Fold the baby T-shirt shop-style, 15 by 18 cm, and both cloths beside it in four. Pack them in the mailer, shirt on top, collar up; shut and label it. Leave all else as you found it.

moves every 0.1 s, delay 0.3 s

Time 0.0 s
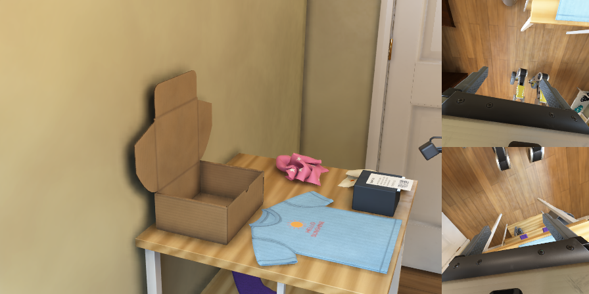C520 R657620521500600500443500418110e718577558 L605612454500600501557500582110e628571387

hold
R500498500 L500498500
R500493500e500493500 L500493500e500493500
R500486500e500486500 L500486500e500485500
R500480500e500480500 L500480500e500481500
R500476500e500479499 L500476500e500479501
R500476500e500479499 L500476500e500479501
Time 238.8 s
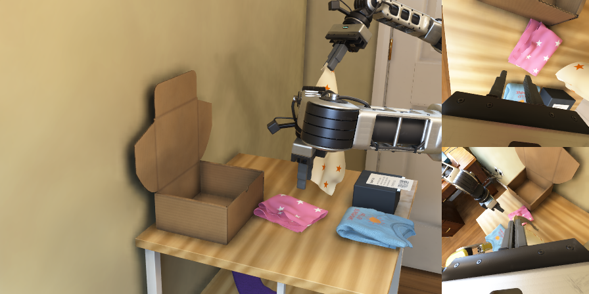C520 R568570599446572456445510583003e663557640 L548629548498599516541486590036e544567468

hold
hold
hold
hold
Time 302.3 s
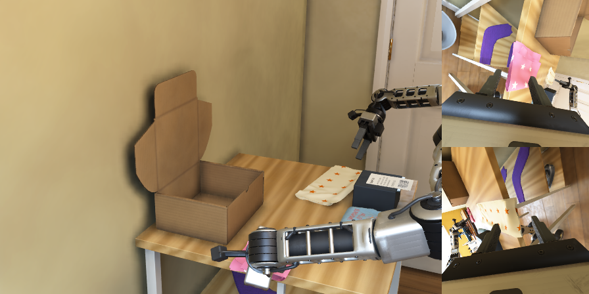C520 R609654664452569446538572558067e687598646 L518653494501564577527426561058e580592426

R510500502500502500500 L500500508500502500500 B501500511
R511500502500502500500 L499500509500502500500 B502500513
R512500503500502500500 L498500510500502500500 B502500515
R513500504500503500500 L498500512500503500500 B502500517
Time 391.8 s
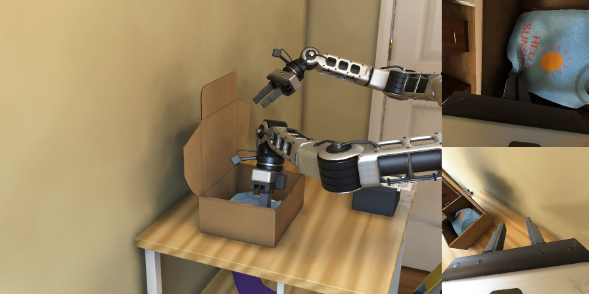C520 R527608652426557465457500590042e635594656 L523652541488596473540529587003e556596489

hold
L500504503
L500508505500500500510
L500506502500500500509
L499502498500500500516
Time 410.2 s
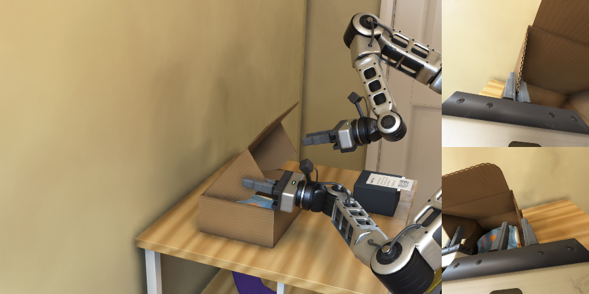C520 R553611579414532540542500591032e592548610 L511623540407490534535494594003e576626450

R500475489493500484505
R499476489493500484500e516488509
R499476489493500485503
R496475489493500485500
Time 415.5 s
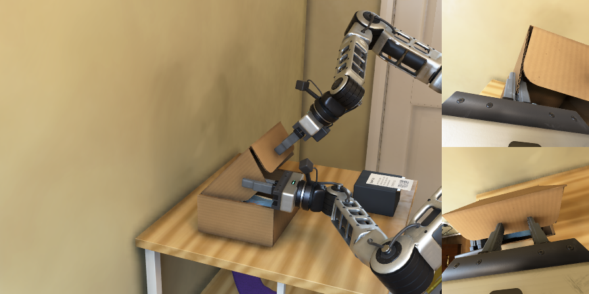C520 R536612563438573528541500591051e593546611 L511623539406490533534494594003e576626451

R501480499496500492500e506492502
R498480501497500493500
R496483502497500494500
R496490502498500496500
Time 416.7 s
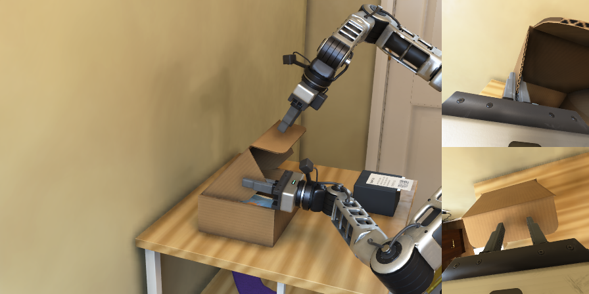C520 R536598563456587519541501591046e597542615 L511623540406490534534494594003e576626451

R488496509488499491491
R488499509488498492500
R489501510488498492494
R488504511488498492500
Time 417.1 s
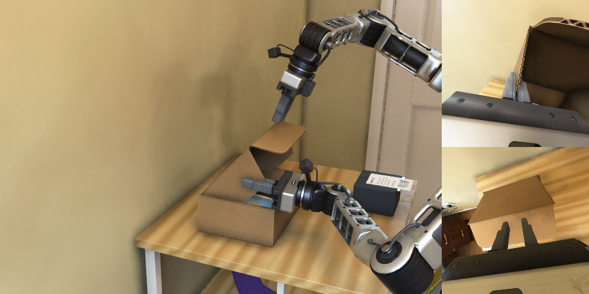C520 R532595567466594505541510591027e597546619 L511623540406490534534494594003e576626451

R487508511489497492496
R487513511489496492500
R488515510488497492495
R489516510490498493500
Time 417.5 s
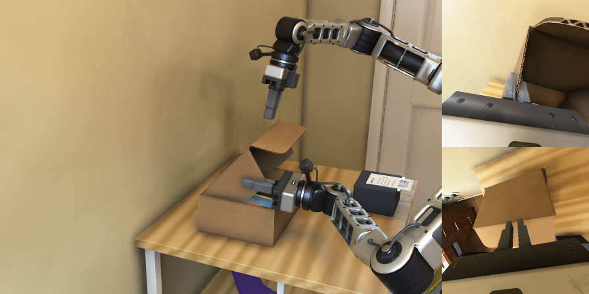C520 R527595571478597486540522589012e595553622 L511623540406490534534494594003e576626451

R489516509492498495500
R489517509
R489518510499500499500
R490520509
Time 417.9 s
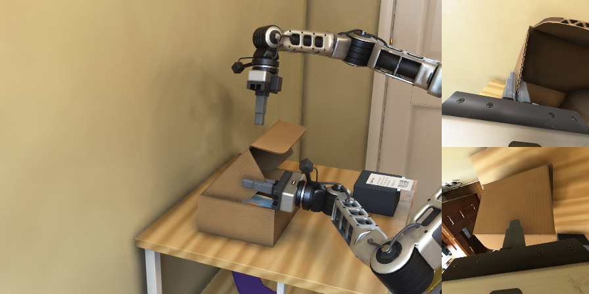C520 R521602576491595469539532586000e592561621 L511623540406490534534494594003e576626451

R491521508
R493518506
R495513504
R497507502
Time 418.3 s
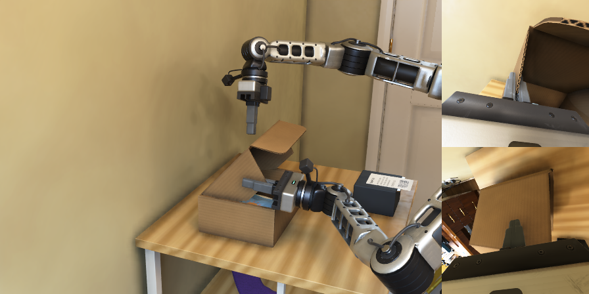C520 R517610580494594465539534585000e589567618 L511623540406490534534494594003e576626451

hold
hold
L500500500500500500508
R500500500
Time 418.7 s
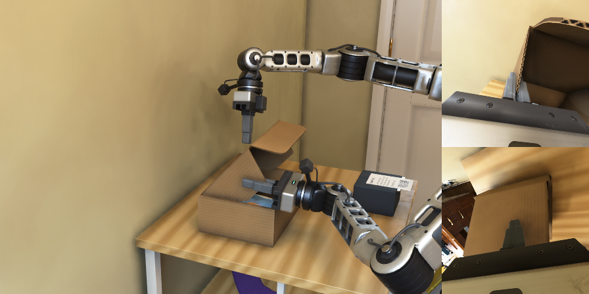C520 R514616582494594465539534585000e588570617 L511623540406490534534494594003e576626451

L500500500501500500511
R501501500 L502500500
L504500499
L510501496
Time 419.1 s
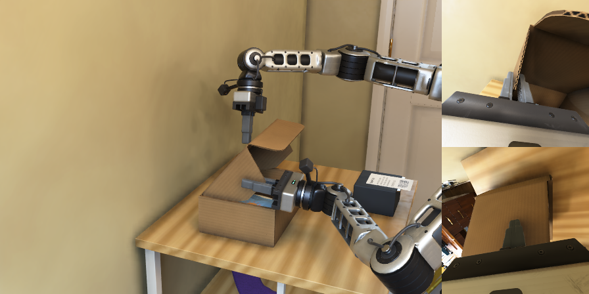C520 R514616581494594466539534585000e588570617 L511623540406490534534494594011e576626451

R501502499 L516503493
R502502499 L521503492
L524503491
L524502492499500499500
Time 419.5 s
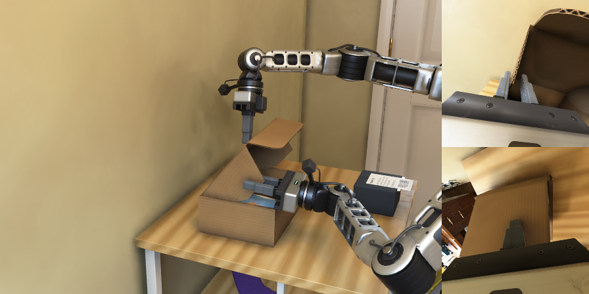C520 R514616582494594465539534585000e588570617 L513623539406490534534494594022e577627450

R501502499 L522502493498499498497
R502502499 L519502494497498494500e502500496
R502502499 L518502495495498490500
R501502499 L517500497494498488500
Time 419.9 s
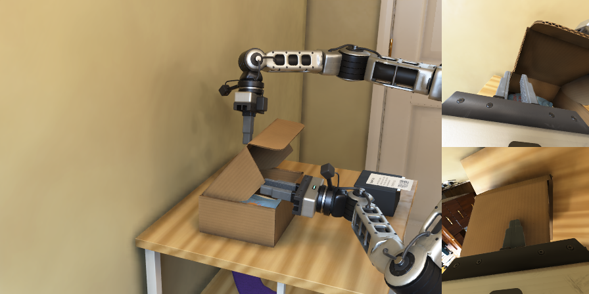C520 R515616581494594466539534585000e588570618 L523625535406491534534494594022e582628445

R501502499 L517500498494498488496
R502502499 L517499499494499488500
R502502499 L517498499494499488500
R501502500 L514498500495498491500
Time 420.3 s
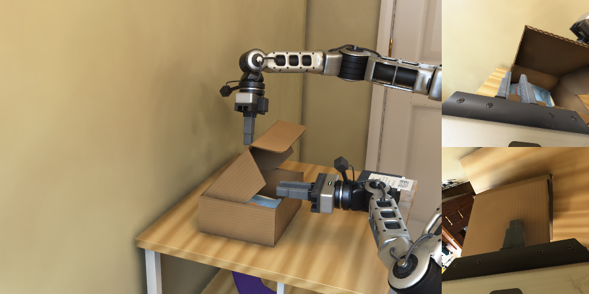C520 R516616581494594466539534586000e588570619 L532625533405506531531496595019e582628444

R501502500 L510499500496499493500
L505499500
hold
hold
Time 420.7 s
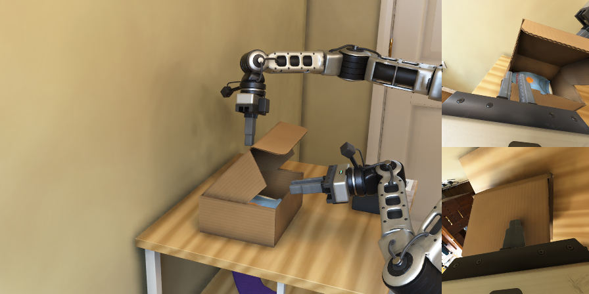C520 R516617581494594465539534585000e589571619 L539625532407524528528499596015e581630448

R501502500
R501503500
R501503500
R501503500
R501503500
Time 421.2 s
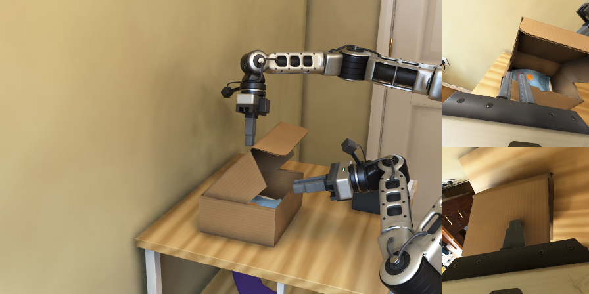C520 R516617581494594465539534585000e589571620 L540624532408528527528500596015e580630449

R501504500
R501503500
hold
hold
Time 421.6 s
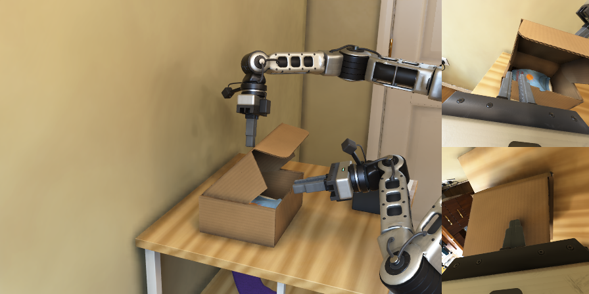C520 R517618580494594465539534585000e589571620 L540624532408527527528500596015e580630449

L502500500499500497497
L504499500498501495496e495497504
R500502500 L506498501497501492500e492495506
L507497501496501489500
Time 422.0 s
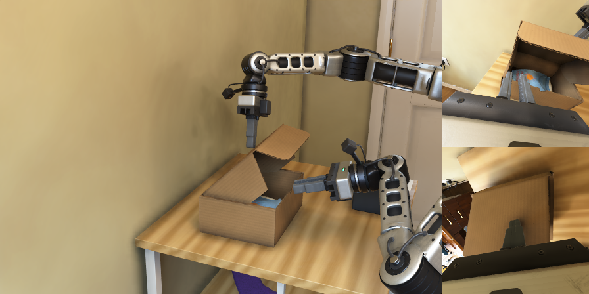C520 R517618580494594465539534585000e589571620 L540625532408528527528500596015e580630449

R501503500 L507496503496502489500
L506496503496502489497
R501503500 L506495504496502488500
R501503499 L506494505496502488500
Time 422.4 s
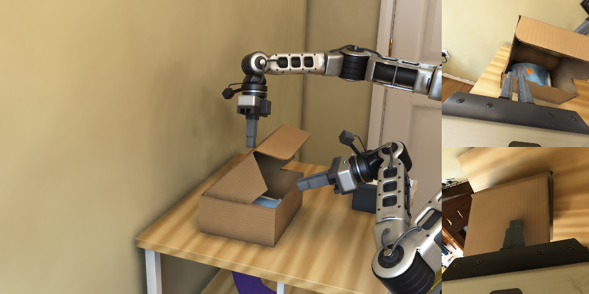C520 R517618580494594465539534585000e589571621 L543623533413541527530501595011e577628452

R502503499 L505493505496501489500
R502503499 L504493505496501489500
R502504499 L504491506497502489500e488490519
R502504499 L504490507497503490494e481478512
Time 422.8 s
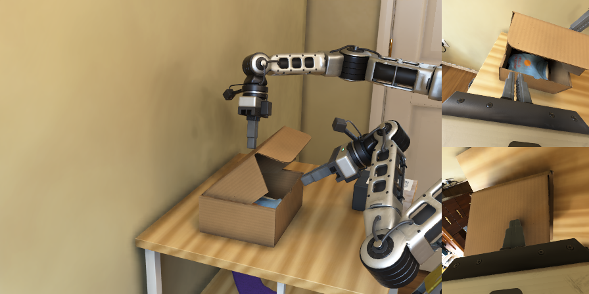C520 R518619580494594466539534585000e590571621 L546621535423557527533501594006e573627459

R502504499 L502488509496503491500e476466508
R503505499 L500486510496503492500e478464508
R503505499 L499487511497504492500e485472510
R503505499 L498491511497504492500e490481510
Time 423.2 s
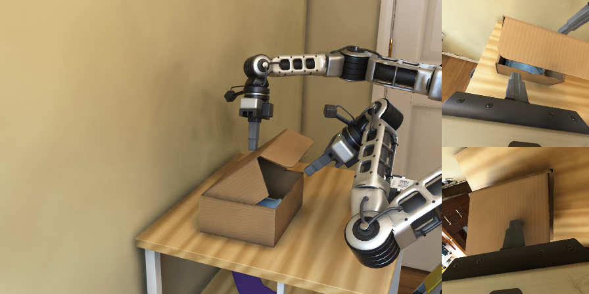C520 R519620580494594465539534585000e590572622 L547617538433570526537500593000e567622467

R502504499 L494496511498502495500e492484505
R502504499 L490502511e494485499
L488507510e495486495
R501502500 L488510508e497490494
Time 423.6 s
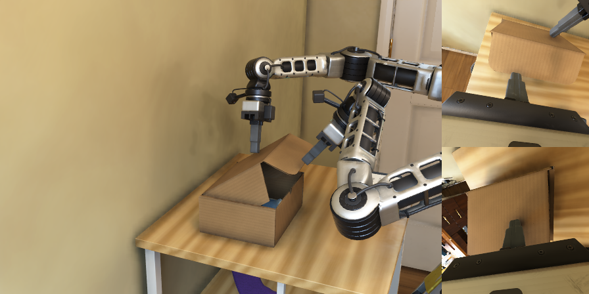C520 R520621579494594465539534585000e591572623 L546612542443578525541500591000e560609471

L490512505502500502500e500498492
L492514504503500505500e503507491
R500501500 L493515503503500508500
L492514504504501509500
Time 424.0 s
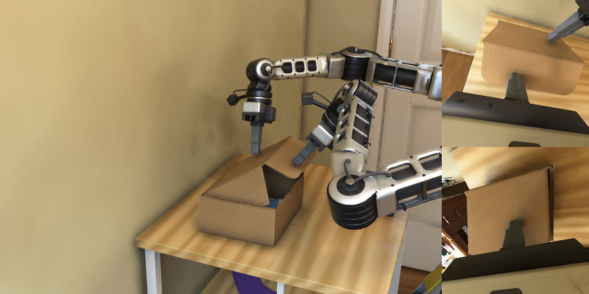C520 R520622579494594465539534585000e591572624 L541615546443579525541500591000e558603470

L490512505505501510500
L489510505505500510500
L491508504504500508500
L493506503503500506500
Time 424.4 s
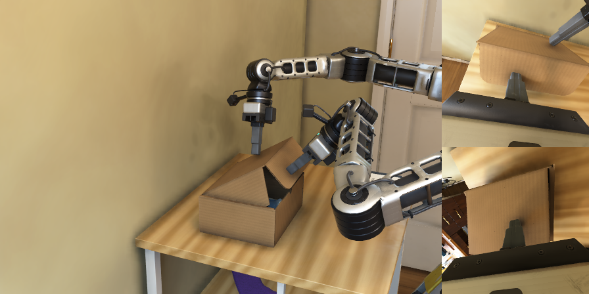C520 R521622579494594466539534585000e591573624 L538621548435570530542500591000e559607466

hold
L499501501500500501500
hold
hold
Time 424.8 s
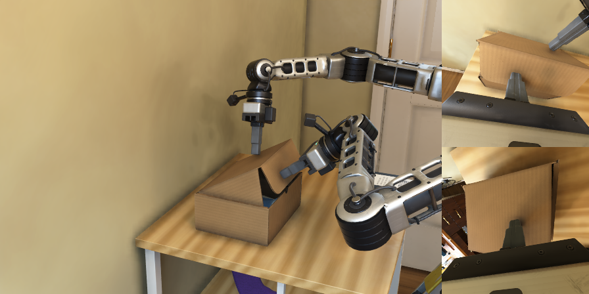C520 R520622579494594466539534585000e591573624 L535624549427560533541500591000e561610463

hold
hold
hold
hold
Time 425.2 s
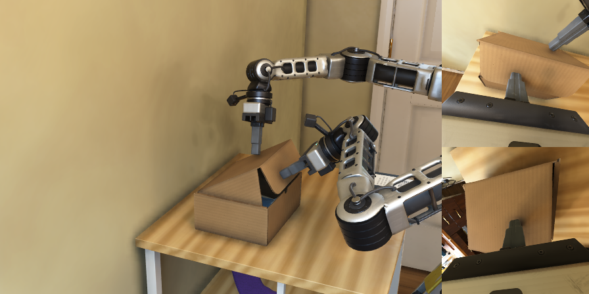C520 R520622579494594466539534585000e591573624 L535624549427560533541500591000e562611463

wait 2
L498501501501500501500
L497502501502500503500
L497502502502500505500
R501501500 L497502503502500506500
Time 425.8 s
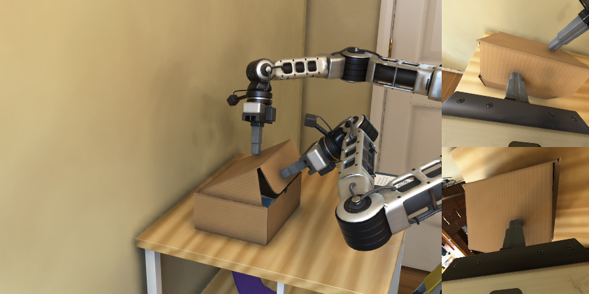C520 R520622579494594466539534585000e591573624 L535624550427560533541500591000e562611463

L496502503503500506500
L496501503503500506500
R500502499 L496501503503500506500
L496501504503500506500
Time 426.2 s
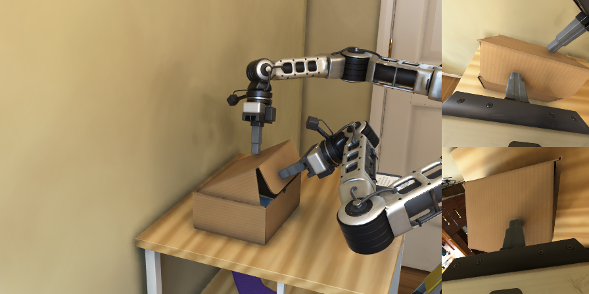C520 R520622579494594466539534585000e591573624 L534625550423554535541500591000e562612463

R501501499 L496501504503500507500
L496500504503500507500
L496500504503500506500
R501502499 L496500504503500506500e501501500
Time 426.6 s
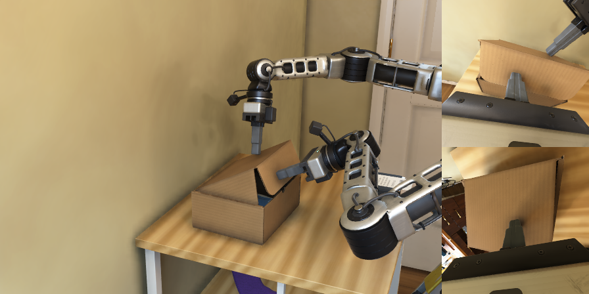C520 R521622579494594466539534585000e591573624 L532625551418545537541500591000e564614462

L497499504503500505500
L498499503502501504500
L498499502
hold
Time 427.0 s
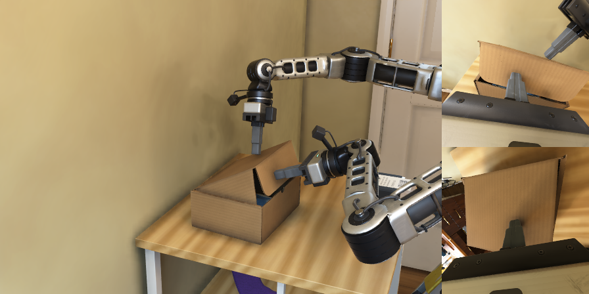C520 R521622579494594466539534586000e591572624 L531625552414535538541500591000e565616461

hold
R500501498 L499499502501500501500
R500501497 L499500503
R499502495 L500500505501500502500
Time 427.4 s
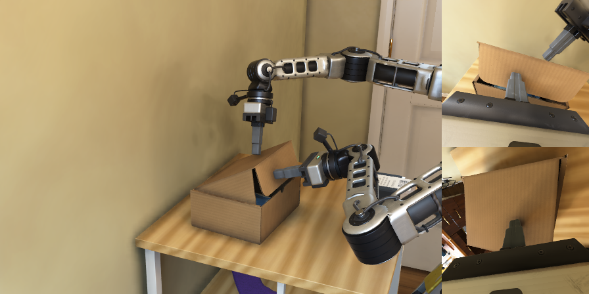C520 R521622579494594466539534585000e591572624 L531625553414532539541500591000e565616461

R498502494 L500500507501500502500
R498502493 L499501508501500502500
R498502494 L499501507502501502500
R499501494 L500500507502501503500
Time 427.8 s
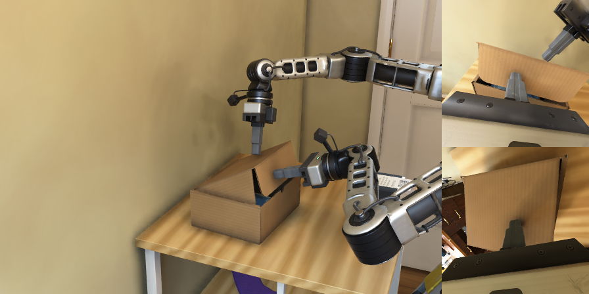C520 R521622578494594466539534586000e591572624 L531625554413530539541500591000e565617462

R499501494 L499499507501500503500
R498502494 L498499508501500503500
R499502494 L497499508502501503500
R500502494 L498499507
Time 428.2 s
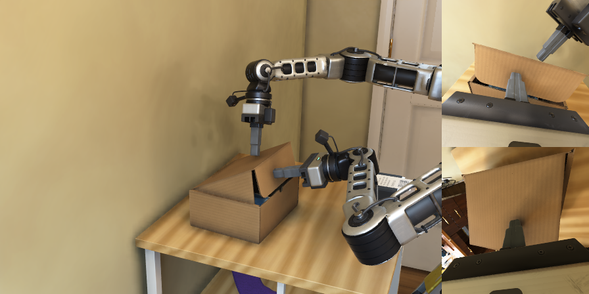C520 R520622577494594466539534586000e590572622 L531625556412526539541500591000e566618464

R500502494 L498499505501501501500
hold
L499499503
hold
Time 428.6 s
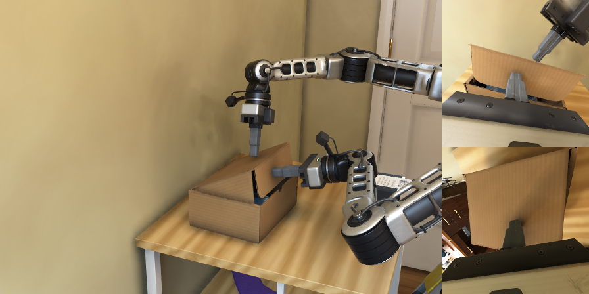C520 R519622576494594466539533586000e590572621 L530625558411522540541500591000e566619466

L499499503
hold
L498499503
L497499504500501501500
L497500504
R501503497 L497500503501500501500
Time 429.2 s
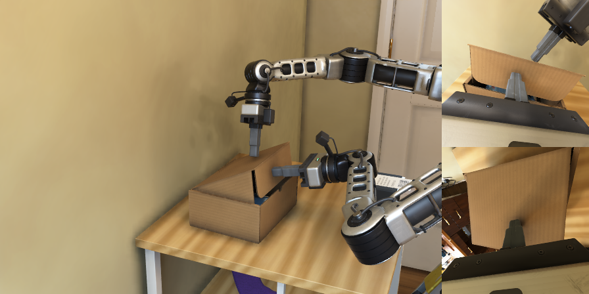C520 R519622575494594466539533586000e589572621 L530625558411521540541500591000e566619466

R501504497 L498502503501500502500
R502505497 L499503502501501502500
R502505497 L500503502502501502500
R502505497 L499503502
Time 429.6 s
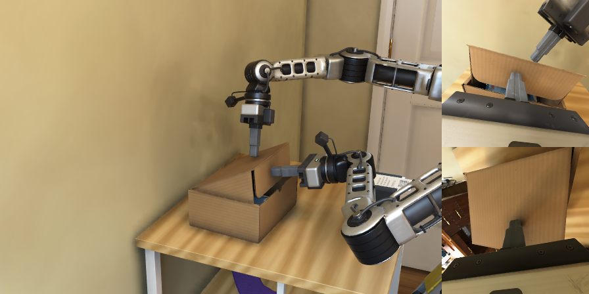C520 R519622575493594466539534586000e589572621 L529626559410520540541500591000e566619466

L499503502501500502500
R501504497 L499502502501501502500
R502504497 L499503502501501502500
R502505497 L500503501501500502500
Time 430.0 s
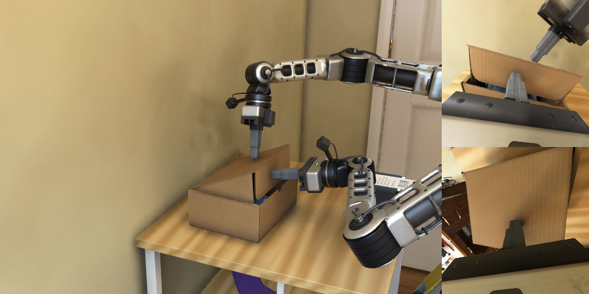C520 R520623575493594466539534586000e590573621 L529627559410517540541500591000e567621466

Le499499501
L499501502501501501500
hold
hold
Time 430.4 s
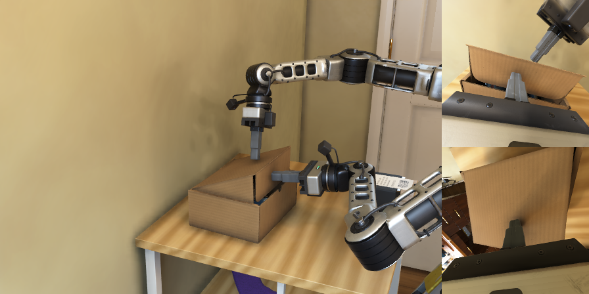C520 R520624575493594466539534586000e590573622 L530629558410513540541500591000e568622465

hold
R501504497 L499502502500500501500
R502505497 L500504501501500502500
R502506498 L501503500
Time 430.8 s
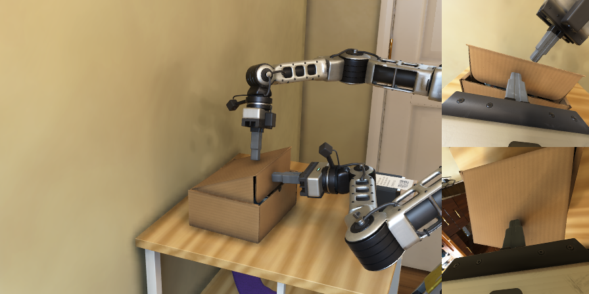C520 R520625575493594466539534586000e590573622 L530629558410512541541499591000e568622465

R502506498 L503501499
R502506498 L505499497
R502506499 L506498496499500499500
R501505499 L507498494498500498500
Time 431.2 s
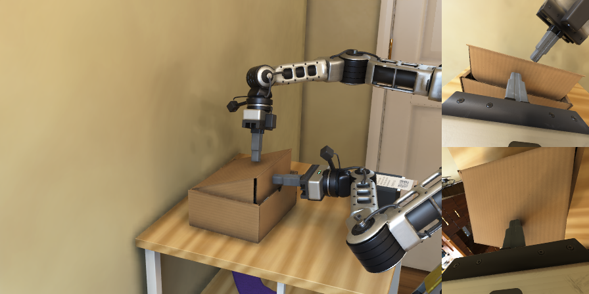C520 R520626574493594466539534586000e590574622 L530630558409510541541499591000e569623465

R500504500 L509498493498500498500
R501505500 L508498493499500497500
R501505500 L507498493499500497500
R501505500 L507498493498500497500e498496495
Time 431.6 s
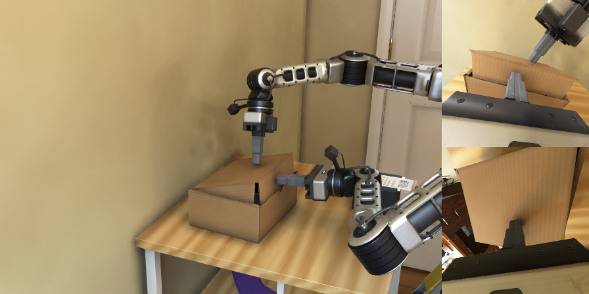C520 R521627574494594466539534586000e590575622 L533630556410512541541500591000e569623463

R501505500 L507499493498500497500e498496496
R501506500 L506498493499500497500
R501506500 L506498493499500497500
R501506500 L506498493498500496500
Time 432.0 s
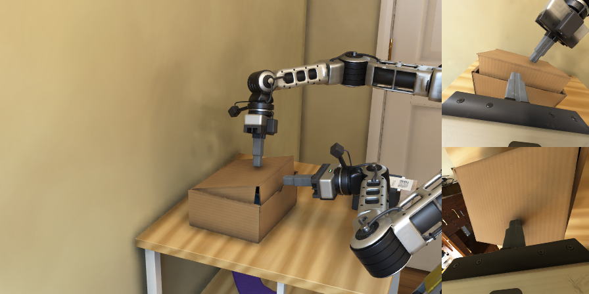C520 R521629574494594465539534585000e590575623 L537629553410517541541500591000e569622461

R501506500 L505497493498500496500
R500507500 L505496493498500496500
R500507500 L505496493498500495500
R500506500 L504497495498499496500
